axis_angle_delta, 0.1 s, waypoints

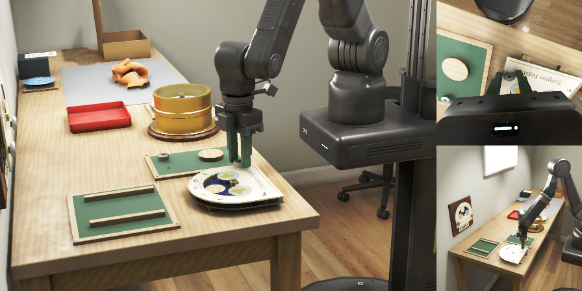R 432 183 46, 0 0 -100, -38 92 0, 32. Base. Camera 803 1441 564, -23 -91 -35, -96 26 -4

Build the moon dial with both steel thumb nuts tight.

position: 0.0 0.0 0.0; rotation: 0.41 -0.08 -0.91 0.2; gripper: 0.0
base: 0.0 0.0 0.0
